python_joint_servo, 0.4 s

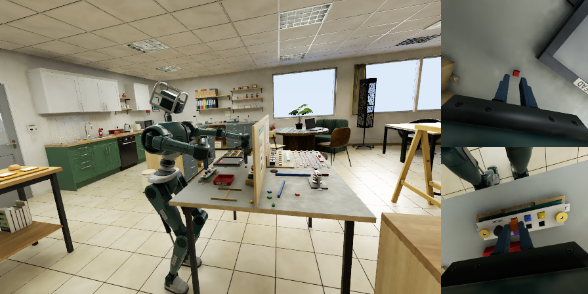R joints 76 2 -89 115 -103 96 111, 254 66 82, 0 0 -100, -2 100 0, 18. L joints 73 57 -81 87 -99 85 52, 497 345 51, 0 0 -100, -37 93 0, 22. Torso joints 413. Base. Camera 815 -1220 492, -32 93 -19, 95 31 -7
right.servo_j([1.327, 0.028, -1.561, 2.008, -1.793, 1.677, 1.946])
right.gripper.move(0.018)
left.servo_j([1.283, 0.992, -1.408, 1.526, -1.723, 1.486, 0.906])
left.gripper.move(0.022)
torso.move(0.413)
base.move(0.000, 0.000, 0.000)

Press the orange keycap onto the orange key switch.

right.servo_j([1.317, 0.031, -1.571, 1.998, -1.801, 1.667, 1.934])
right.gripper.move(0.000)
left.servo_j([1.283, 0.995, -1.407, 1.532, -1.725, 1.484, 0.910])
